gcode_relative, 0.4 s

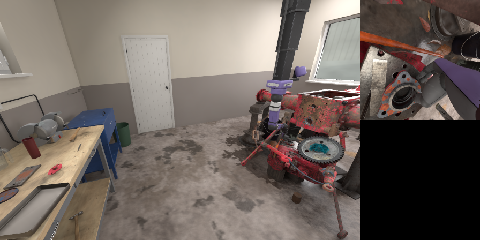R 426 56 417, 30 -66 -69, 22 75 -62, 32, tips 15 25 122, 23 72 123, 6 72 123, -9 31 78, -18 32 70. Base. Camera -1438 -1174 1474, 24 90 -36, 96 -28 -5

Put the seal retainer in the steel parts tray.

G91 G1 X-0.5 Y-3.0 Z-3.1 A0.0 B0.0 C0.0 S15.5
M100 (thumb) 0.1 5.4 0.1
M100 (index) 0.2 -9.2 -0.3
M100 (middle) 0.0 -5.8 -0.2
